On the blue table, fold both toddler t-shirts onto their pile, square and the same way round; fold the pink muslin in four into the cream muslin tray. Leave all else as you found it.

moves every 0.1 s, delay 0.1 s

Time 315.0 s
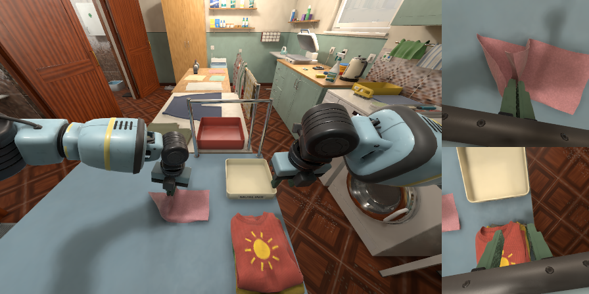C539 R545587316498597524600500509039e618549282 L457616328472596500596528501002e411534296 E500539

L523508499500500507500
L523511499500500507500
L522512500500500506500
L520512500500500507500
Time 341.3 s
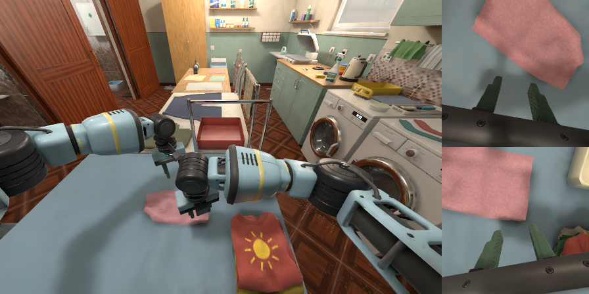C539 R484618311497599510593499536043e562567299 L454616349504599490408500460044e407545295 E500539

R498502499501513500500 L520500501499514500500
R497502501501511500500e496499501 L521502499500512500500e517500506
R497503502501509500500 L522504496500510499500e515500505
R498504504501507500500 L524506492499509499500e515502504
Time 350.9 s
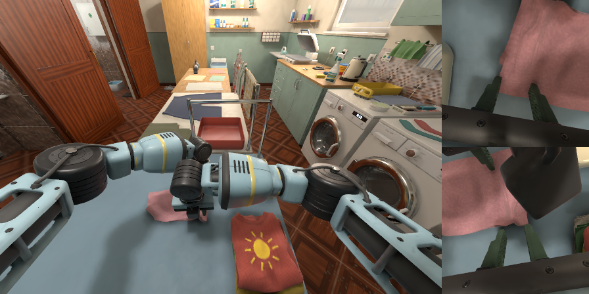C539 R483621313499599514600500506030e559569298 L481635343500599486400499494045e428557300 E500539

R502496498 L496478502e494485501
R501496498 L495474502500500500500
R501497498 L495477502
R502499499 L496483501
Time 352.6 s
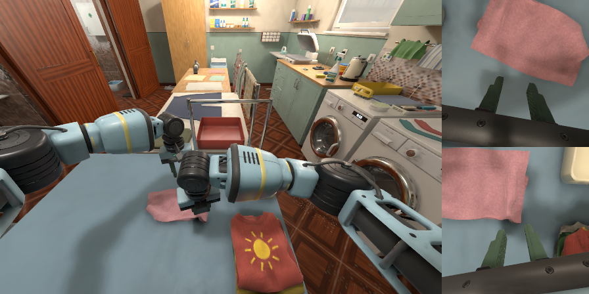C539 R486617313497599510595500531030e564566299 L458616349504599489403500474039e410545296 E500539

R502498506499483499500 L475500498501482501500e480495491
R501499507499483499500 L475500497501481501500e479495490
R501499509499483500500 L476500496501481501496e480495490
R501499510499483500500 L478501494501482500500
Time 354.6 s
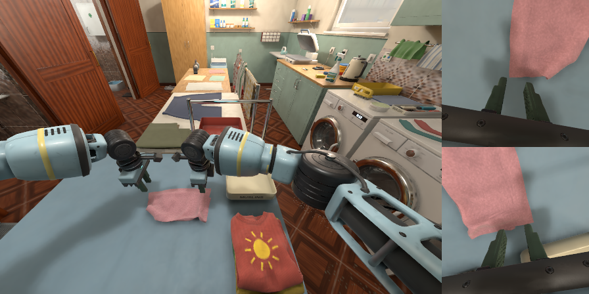C539 R484620339500600506502494600030e552560299 L427620337500600507506507400029e381541278 E500539

hold
L500500500500500500500
hold
R500501500 L500501500
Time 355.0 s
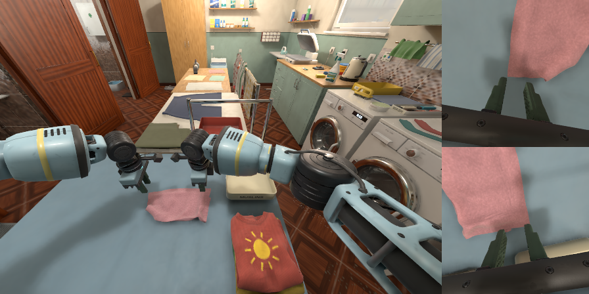C539 R484620339500600507499493600030e552560299 L427620337500600507509507401029e381540278 E500539

R500505501499500500500 L502505500499499500500
R500509503498500500500 L503509500498497500500
R501514504497500500500 L505514500497495500500
R501517505497500500500 L506518500497494499500
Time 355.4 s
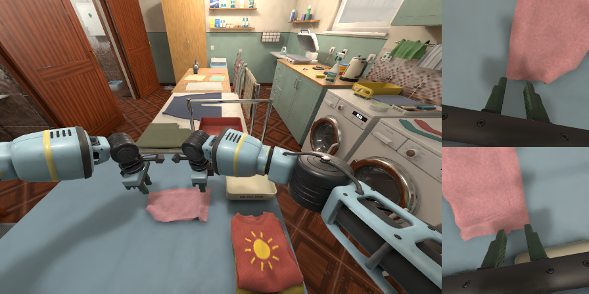C539 R484624341500600505499495600030e550562299 L428624337499600505513505401029e382542280 E500539

R501518504497500500500 L506519500497494499500
R501517503497500500500 L503517500497494500500
R500515502498500500500e492504497 L502515500498496500500
R500515501 L501514499
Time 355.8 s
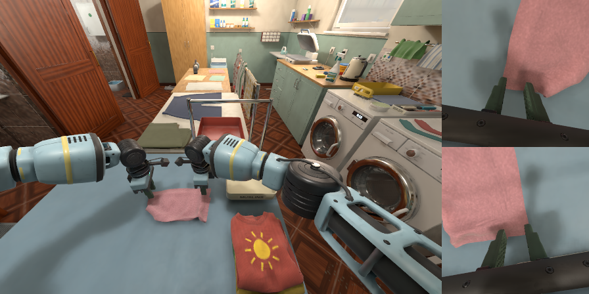C539 R485631342500600500499500600030e546566297 L430631337500600500521500402029e385546282 E500539

R500513501 L500513499
R500512500 L500512500
R500508501 L500509500
R500507500 L501507500
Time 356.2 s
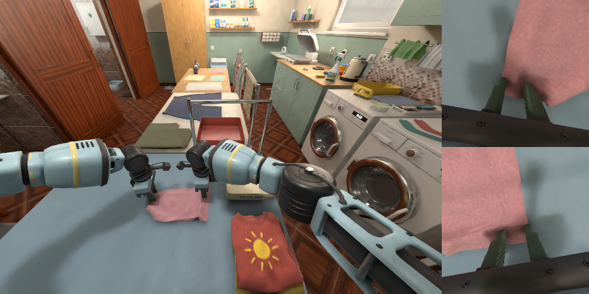C539 R485636342500600500499500600031e545568296 L430636337500600500521501402029e386549283 E500539

R500504500500501500497
R500504500500501500496
R500504501500500500500
hold
hold
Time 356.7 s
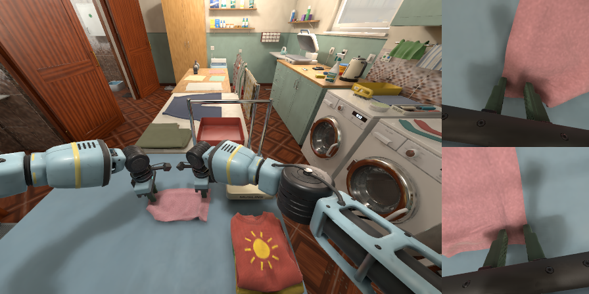C539 R484636342500600500499500600027e544568297 L430636337499600500521500402029e386549284 E500539

hold
L500504499
R501504501500500500497 L500504499500500499493
R501504500
L499504499500500500500
hold
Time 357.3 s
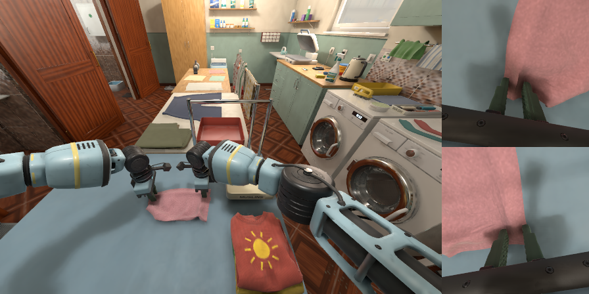C539 R485636342500600500499500600024e545568297 L430636337500600500521500402022e386549283 E500539

R500504500500500500494 L499504500500500500496
L499504499
R501504500500501500495 L499504499500500500495
hold
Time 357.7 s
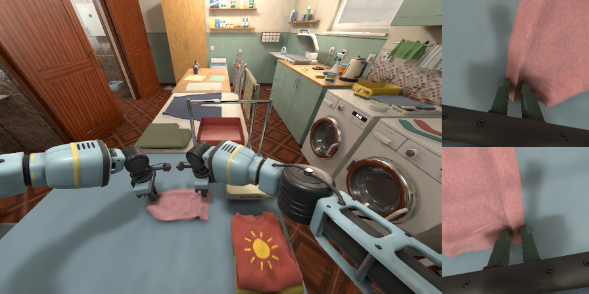C539 R484636342500600500499500600014e545568297 L430636336500600500521500402014e386549283 E500539

R501504500
R501504500500500500493 L499504499500500500493
R501504499500500500493 L499504499500500500493
R501504500500500499495 L500504499500500500495
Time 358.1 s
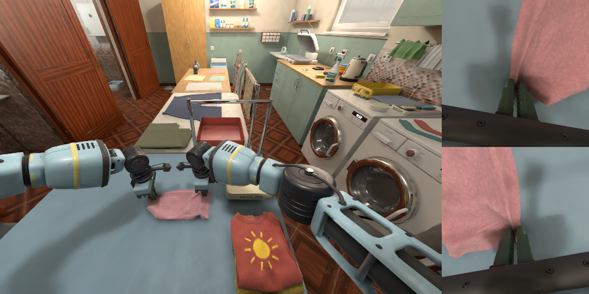C539 R485636342499600500500500600003e545568297 L430636336500600500521500402004e386549283 E500539

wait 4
R500504500
L499504499
hold
hold
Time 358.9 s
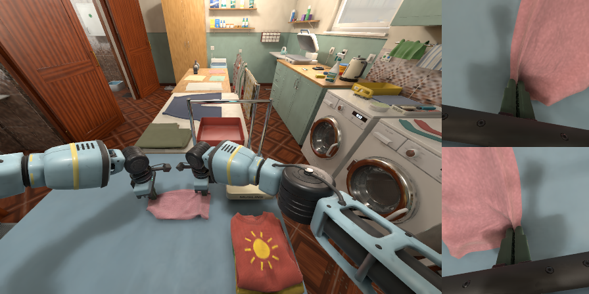C539 R484636341500600500500500600002e545568297 L430636336500600501521501402002e386549283 E500539

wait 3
R501501497501500500500 L499500499500502500500
R501496494 L498496498501504500500e497494498
R501488491502500500500 L497488499502507500500
R501481488502500500500 L497480498502509500500
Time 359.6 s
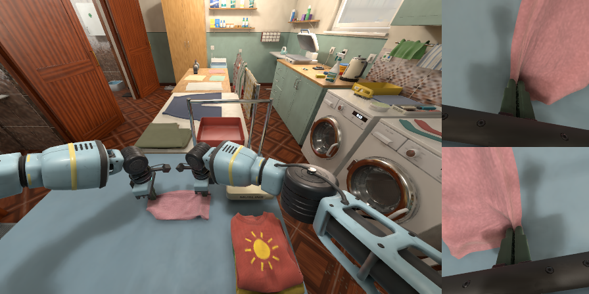C539 R485635339500600501500499600002e549567297 L430635335500600501517501401002e384547281 E500539

R501477486502500500500 L497477497502510501500
R501477486502500500500e514486505 L498477496502510501500
R501476485503500500500 L499476493503507500500
R501475483 L499475489503504500500
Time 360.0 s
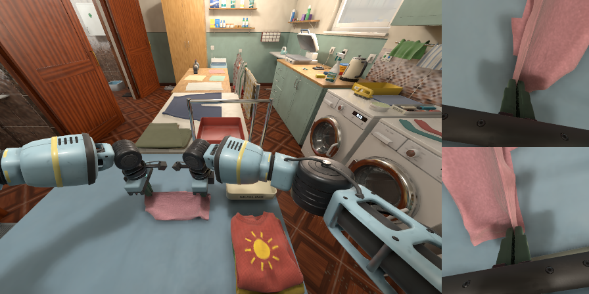C539 R485625334500600505499495600002e555562300 L429625334500600505503505400002e380542278 E500539

R501473480502500500500 L499473484502502501500
R501472480502500499500 L499471480502500501500e487484484
R501471484502500499500 L499470481502500500500e487485483
R500469488502500500500 L498470485502500500500e489488485
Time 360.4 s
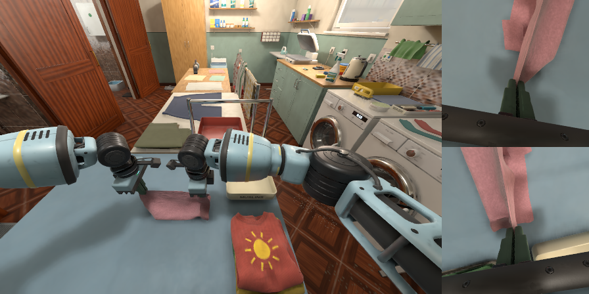C539 R485613325500600509499491600002e559556301 L429613327500600509500509400002e375536271 E500539

R501468494503500500500 L498469492502500500500e493488489
R501468498502500499500 L499467498502499501500
R501464502502500499500 L499464502502499501500
R501466503502500499500e500478499 L499466502502500500500
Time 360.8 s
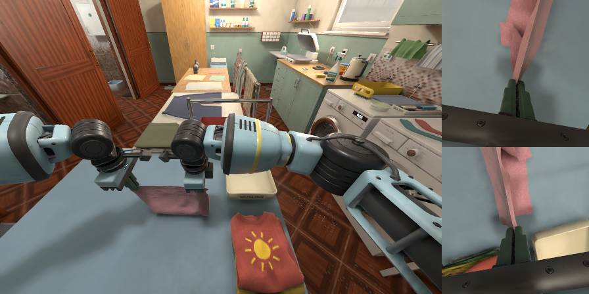C539 R485599323500599512499488599002e560548301 L429599324500599513500513401002e372531267 E500539

R500467503503500500500 L499467503502500500500
R500470504 L499469504502499501500
R501475507502500500500 L499474507502499501500
R501475512 L499475512502500500500
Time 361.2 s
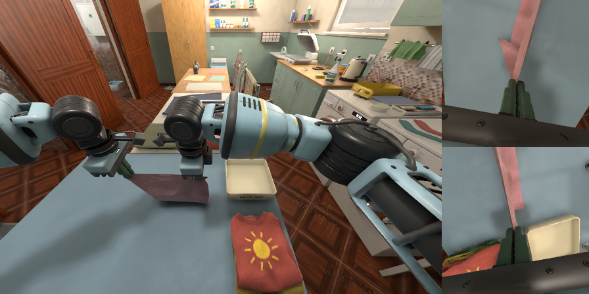C539 R485586325499599516500484599002e559542301 L429586325500599516500516401002e373527266 E500539

R500477516502500499500 L499477516502500500500
R500479520502500499500 L499478520
R500480524502500500500 L499480525502500501500
R500482527502500500500 L500483527502500501500
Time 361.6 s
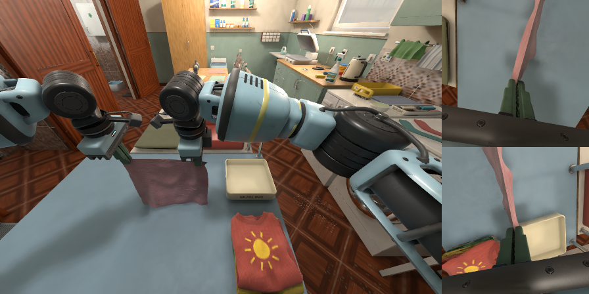C539 R485576332500598518499482598002e557536301 L429576332500598518500518402002e376524269 E500539

R501487524502500500500 L500487523502499500500e511492509
R500492518 L499492517
R500496510501500500500 L499496510
hold
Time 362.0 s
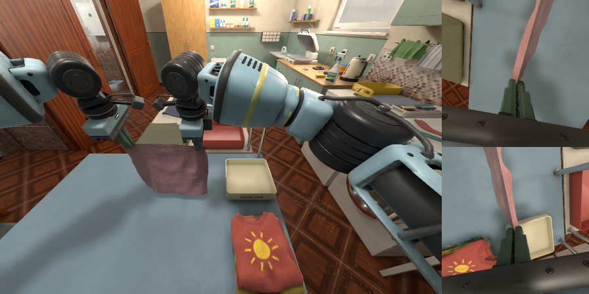C539 R485571340500598520500480598002e554534300 L429571341500598520500520402002e379521272 E500539

hold
hold
hold
hold
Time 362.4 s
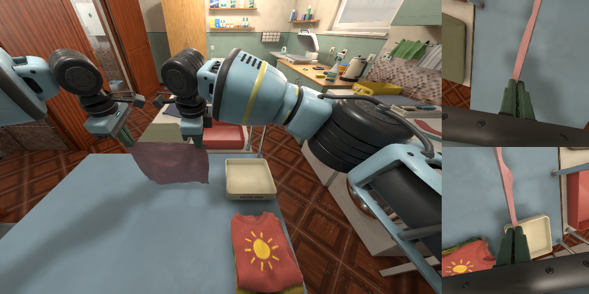C539 R485570340500598521499479598002e554534300 L429571341500598521500521402002e380521272 E500539

hold
hold
hold
hold
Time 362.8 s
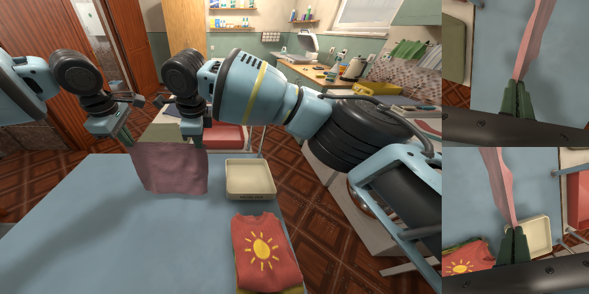C539 R485570340500598521499479598002e554534300 L429571341500598521500521402002e380521272 E500539

hold
hold
hold
hold
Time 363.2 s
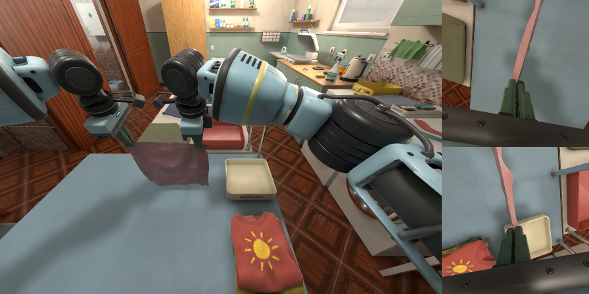C539 R485570340500598521499479598002e554534300 L429571341500598521500521402002e380521272 E500539

hold
hold
hold
hold
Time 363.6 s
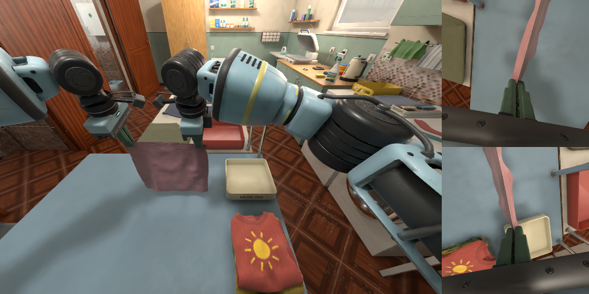C539 R485570340500598521499479598002e554534300 L429571341500598521500521402002e380521272 E500539

hold
hold
hold
hold
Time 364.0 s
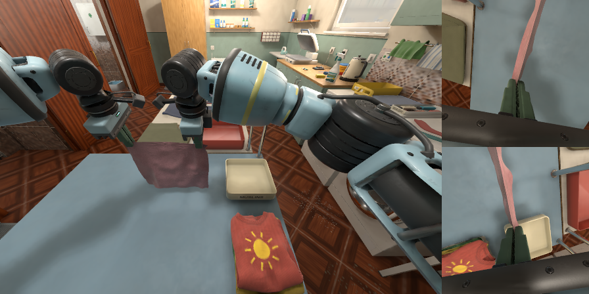C539 R485570340500598521499479598002e554534300 L429571341500598521500521402002e380521272 E500539

hold
hold
hold
hold
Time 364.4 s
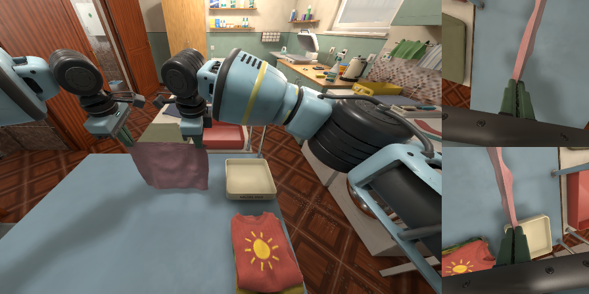C539 R485570340500598521499479598002e554534300 L429571341500598521500521402002e380521272 E500539

hold
hold
hold
hold
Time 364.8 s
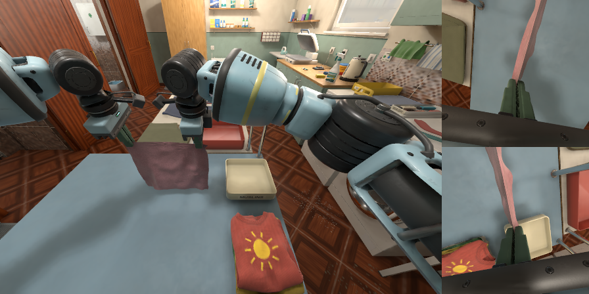C539 R485570340500598521499479598002e554534300 L429571341500598521500521402002e380521272 E500539

hold
hold
hold
hold
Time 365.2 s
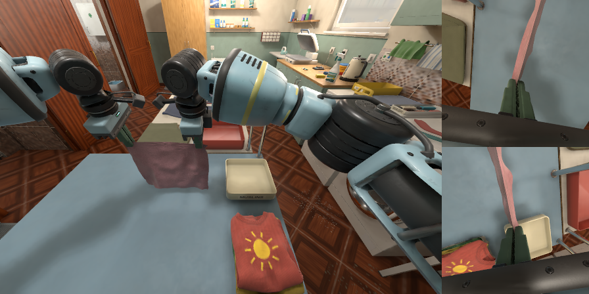C539 R485570340500598521499479598002e554534300 L429571341500598521500521402002e380521272 E500539

hold
hold
hold
hold
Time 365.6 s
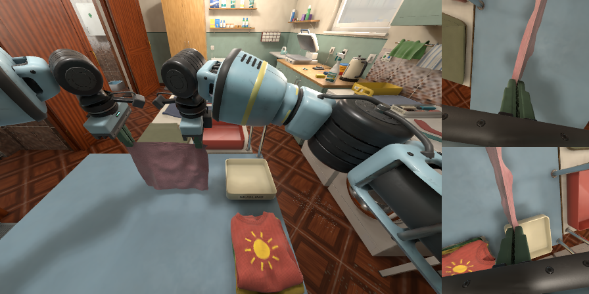C539 R485570340500598521499479598002e554534300 L429571341500598521500521402002e380521272 E500539

hold
hold
hold
hold
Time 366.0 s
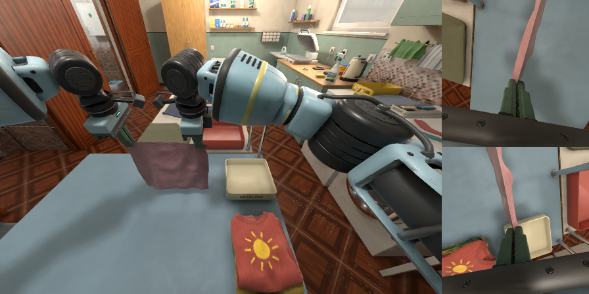C539 R485570340500598521499479598002e554534300 L429571341500598521500521402002e380521272 E500539

hold
hold
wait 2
R500506506 L499505506
R500511511 L499510511
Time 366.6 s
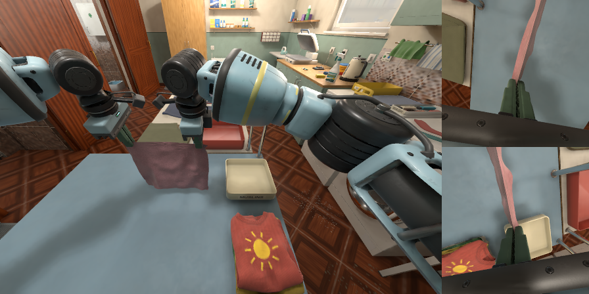C539 R485571341500598521499479598002e554534300 L429571341500598521500521402002e380522272 E500539

R500514511e497503500 L500514511
R501513508 L500514508
R501513503 L500513503
R500514499 L500513498
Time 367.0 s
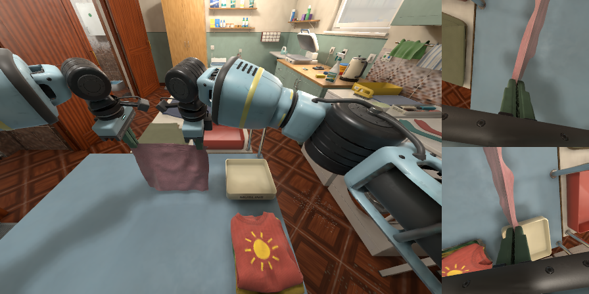C539 R485576344500598521499479598002e553536300 L429576345500598520501520402002e381524274 E500539

R500513496 L499513495
R500513494 L499513494
R501513492 L500513492
R501513490 L500512490
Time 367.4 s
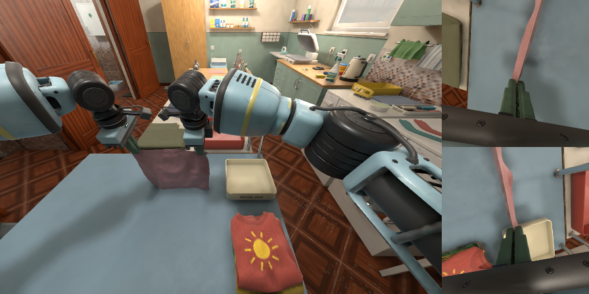C539 R485582342500598521499479598002e555539301 L429582343500598521501521402002e379526273 E500539

R501512487 L499512487
R500512485 L499512484
R500513484 L499513483e492501491
R501513483 L499513483
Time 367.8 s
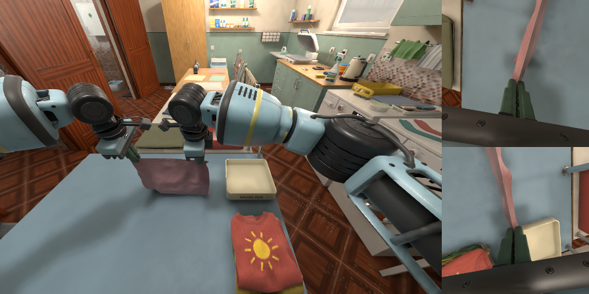C539 R485587337500598521499479598002e557543301 L429587337500598521501521402002e376528270 E500539

R501513483 L500513483
R501514483499500500500 L500514483499500500500
R501516483498500500500e505506500 L499516483498500500500
R501516483 L499516482
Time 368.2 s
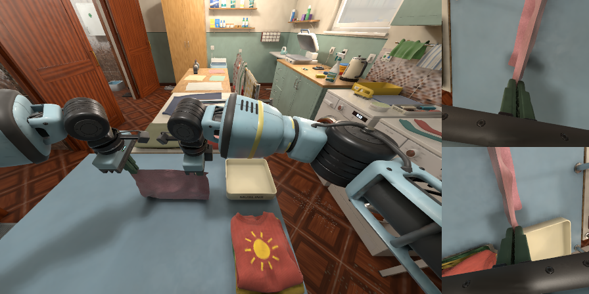C539 R485593329499598520499480598002e560546301 L429593330500598520501520402002e373530267 E500539

R501515482498500499500 L499516482498500500500
R501516482 L499516482
R501516482498500500500 L499515482498500501500
R501516482498500500500 L499516481
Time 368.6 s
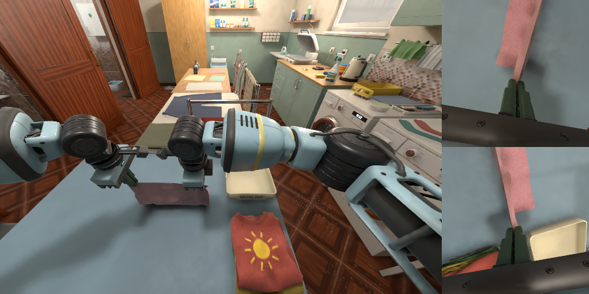C539 R485600322500598518499482598002e561550302 L429600322500598518501518402002e370533265 E500539

R501515482 L499516481498500500500
R501515482498500499500 L499516482
R501516485 L499516485498500500500
R501516489498500500500 L499516489
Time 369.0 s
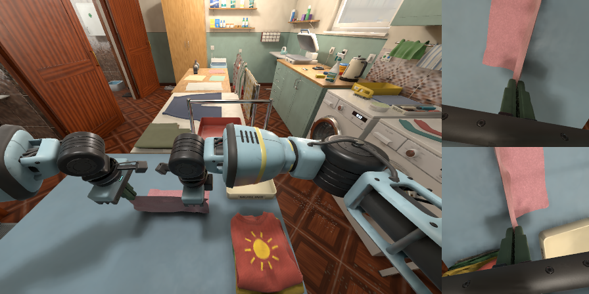C539 R485606314500599515499485599002e561554301 L429606315500599515500515401002e368536262 E500539

R501516494 L499516494498500501500
R501517497 L499517497
R500518499499500499500 L499518499499500500500e504503505
R500518501498500499500 L499518500499500500500
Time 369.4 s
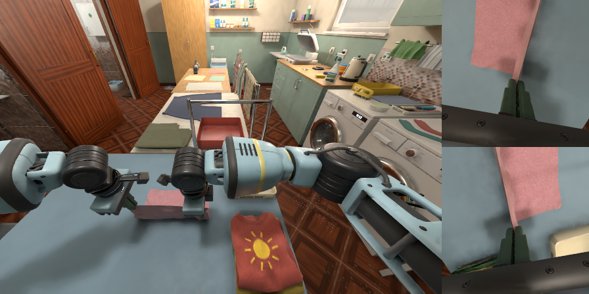C539 R485614311499599514499486599002e561559301 L429613312500599513500513401002e369539263 E500539

R500518505498500500500 L499518505498500500500
R501519509498500500500 L499519509
R501518514498500500500 L500518515498500500500
R500517517497500500500 L500517518497500501500
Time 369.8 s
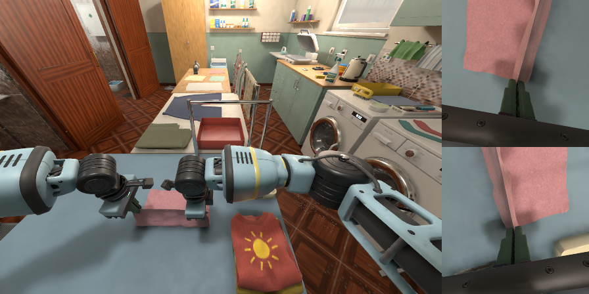C539 R485621314500599511499489599002e561562300 L429621314501599511500511401002e370541266 E500539

R500516519497500499500 L500516520497500501500
R501514520497500500500 L500515520497500500500
R500512520497500500500 L500513519497500500500
R500511519497500500500 L499511519497500500500
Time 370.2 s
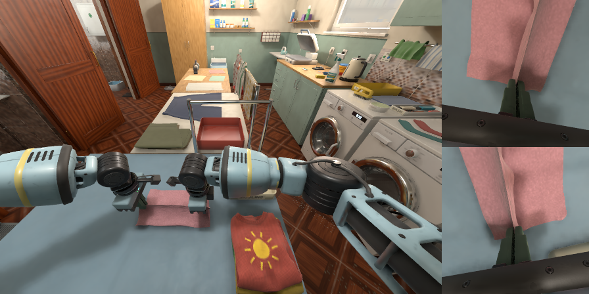C539 R485628322500600506499494600002e558566299 L429628323500600506500506400002e376544274 E500539

R500509517497500500500 L499509517497500500500
R500508515497500500500e492500501 L500508515497500500500e511501512
R500506512 L500506513498500501500
R500504511498500500500 L500504511498500501500
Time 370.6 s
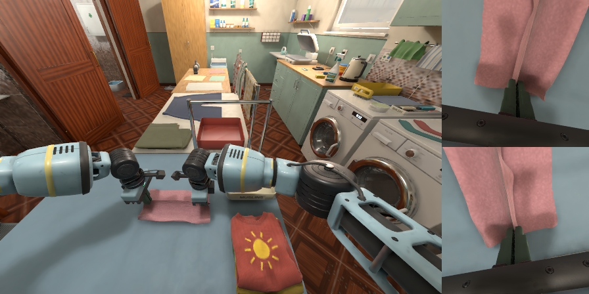C539 R485631328500600502499498600002e556567299 L429631329501600502500502400002e380545278 E500539

R500501507 L500501506
hold
hold
hold
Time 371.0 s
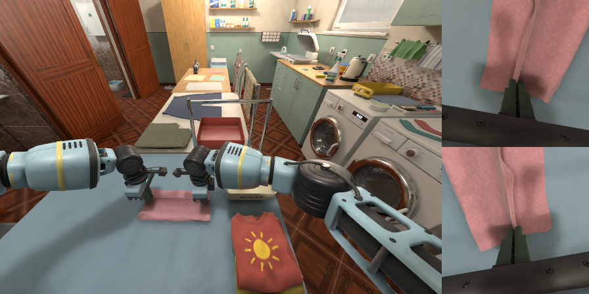C539 R485632330500600500499500600002e554566298 L429632331500600500500500400002e382545280 E500539

hold
R500500503506500500500 L499501503506500500500
R500501506512500500500 L499501506512500500500
R500501506514500500500 L500500505514500500500
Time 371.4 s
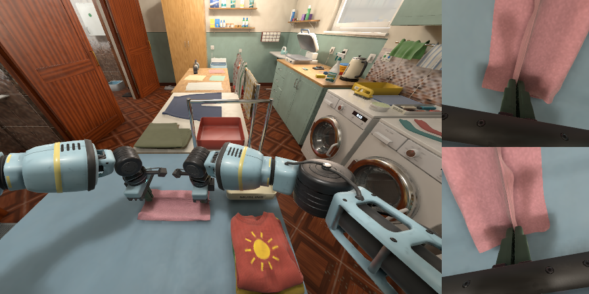C539 R485632332499600509499491600002e555566299 L429632332500600508501508400002e381545278 E500539

R501500505514500500500 L500499505514500500500
R501500505514500500500 L501500505514500500500
R500500505513500500510 L500500505513500500510
R500500505508500500507 L500500504508500499507
